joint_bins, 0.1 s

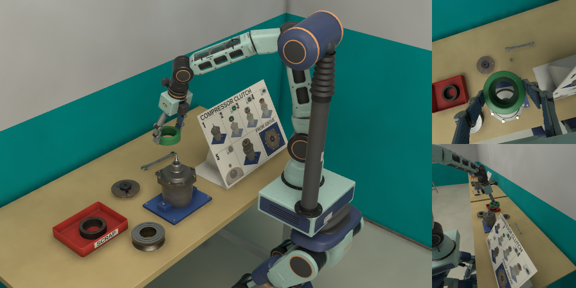R joints -17 7 21 107 -16 54 48, 443 241 264, 30 -1 -95, -3 -100 0, 91. Torso joints 309. Base. Camera -790 1428 1259, 55 -65 -52, -76 -65 1

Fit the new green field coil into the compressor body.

124 122 131 137 128 125 137 147 128 128 128 128
